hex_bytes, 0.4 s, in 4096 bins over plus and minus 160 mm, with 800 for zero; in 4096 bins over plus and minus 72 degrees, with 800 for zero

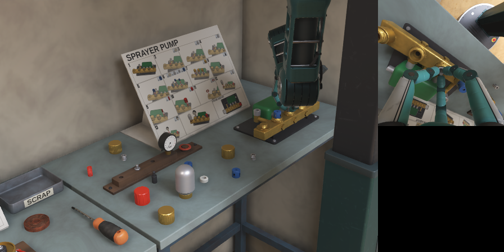R 290 630 1426, 0 100 0, -62 0 -78, 10, tips 0 -13 151, 11 7 151, -12 7 151. Base. Camera 707, -1 44 90, 100 3 0

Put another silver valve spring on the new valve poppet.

7918B76C18008007D6D3380079A80584C8357FD7B2824803800800800
